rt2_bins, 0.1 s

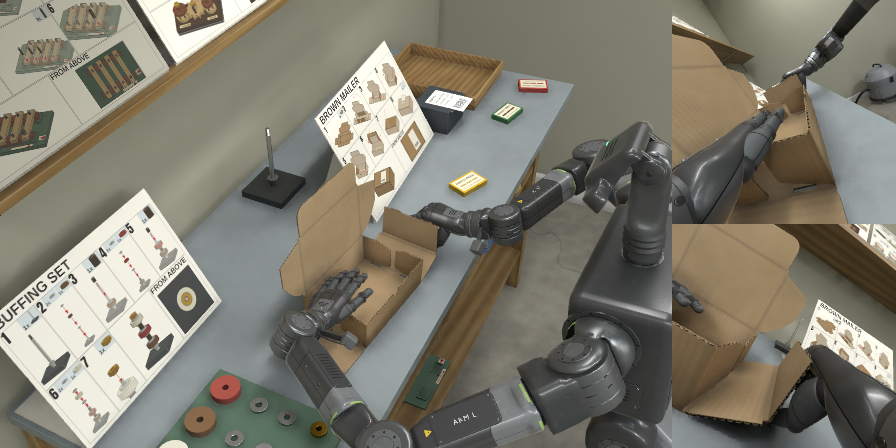R 524 -152 32, 59 17 -79, 80 -1 60, 30, tips 15 16 124, 15 79 125, 6 43 75, -10 40 66, -21 39 59. L 532 121 7, -8 -45 -89, -19 88 -43, 29, tips 55 -104 74, 27 -144 96, 4 -153 102, -17 -144 97, -40 -123 86. Base. Camera -56 1043 1177, 43 -64 -64, -85 -52 -4

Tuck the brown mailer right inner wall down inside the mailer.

0 128 129 133 128 128 128 167 128 128 128 128 128 128 128 128 128 128 128 128 128 128 128 128 128 128 128 128 128 176 128 128 128 128 128 128 128 128 128 128 128 128 128 128 128 128 128 128
